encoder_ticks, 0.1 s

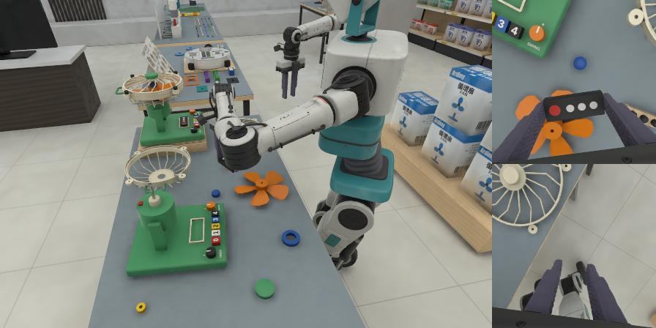R joints 116 69 -115 127 -83 84 -90, 352 -285 211, 0 0 -100, -55 -83 0, 38. L joints 73 52 -78 113 80 -92 124, 419 224 145, 0 -1 -100, 90 -43 0, 89. Torso joints 386. Base. Camera 4 982 756, 34 -74 -59, -92 -40 -2
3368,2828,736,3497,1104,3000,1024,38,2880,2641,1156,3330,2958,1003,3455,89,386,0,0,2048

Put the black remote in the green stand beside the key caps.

3368,2827,736,3498,1104,3000,1025,38,2893,2746,1180,3332,2991,994,3280,79,387,0,0,2048
